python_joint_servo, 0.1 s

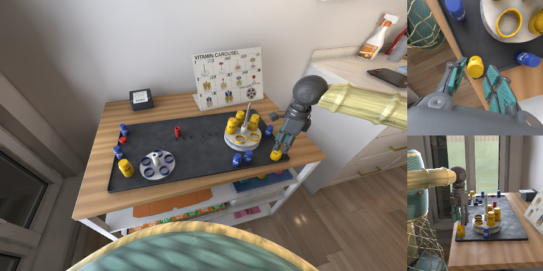R joints 103 49 82 121 98 87 -10, 622 -153 898, -1 0 -100, 99 -16 -1, 46. Torso joints 522. Camera 128 23 1372, 67 20 -71, 29 -96 0
arm.servo_j([1.799, 0.860, 1.427, 2.103, 1.719, 1.523, -0.177])
arm.gripper.move(0.046)
torso.move(0.522)

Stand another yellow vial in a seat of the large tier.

arm.servo_j([1.785, 0.859, 1.413, 2.103, 1.700, 1.506, -0.180])
